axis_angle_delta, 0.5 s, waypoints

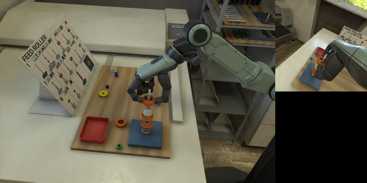R 577 6 179, 5 27 -96, 100 -9 3, 20, tips 23 29 129, 23 82 130, 8 54 77, -13 52 68. Base. Camera 660 532 663, -7 -77 -64, -100 6 3

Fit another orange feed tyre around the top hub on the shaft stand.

position: 0.0 0.0 -3.7; rotation: -0.18 -0.90 -0.40 0.3; gripper: 0.4; thumb: 0.0 0.3 -0.1; index: 0.1 -0.5 -0.2; middle: 0.0 0.0 -0.1; ring: 0.0 0.0 -0.1
base: 0.0 0.0 0.0
